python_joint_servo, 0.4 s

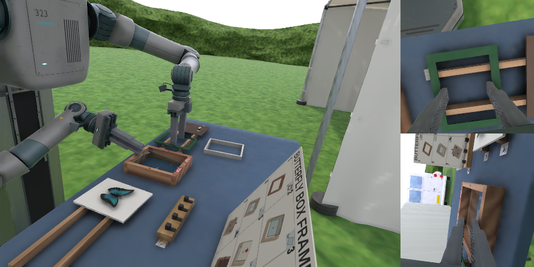R joints -3 7 -80 123 -73 -87 -28, 363 53 57, 96 0 -27, -27 0 -96, 12. L joints 64 56 -86 132 67 -87 76, 421 256 29, 0 0 -100, 0 100 0, 71. Torso joints 656. Base. Camera 769 -613 434, -26 89 -37, 94 32 10
right.servo_j([-0.055, 0.118, -1.388, 2.154, -1.276, -1.520, -0.488])
right.gripper.move(0.012)
left.servo_j([1.111, 0.971, -1.499, 2.306, 1.169, -1.515, 1.335])
left.gripper.move(0.071)
torso.move(0.656)
base.move(0.000, 0.000, 0.000)

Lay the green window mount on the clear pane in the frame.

right.servo_j([-0.052, 0.118, -1.384, 2.154, -1.271, -1.517, -0.489])
left.servo_j([1.111, 0.971, -1.499, 2.305, 1.171, -1.515, 1.332])
left.gripper.move(0.075)
